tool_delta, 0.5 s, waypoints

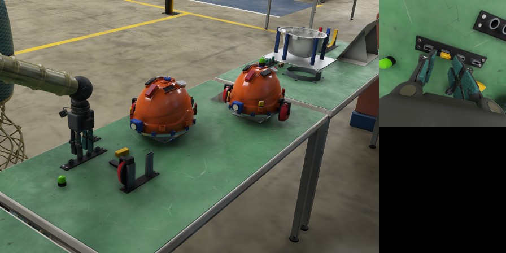R -345 814 1471, 0 100 0, 59 1 81, 38. Base. Camera 875, 2 43 90, 100 -5 0

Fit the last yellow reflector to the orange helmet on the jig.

R500500508500500500500 B500500500
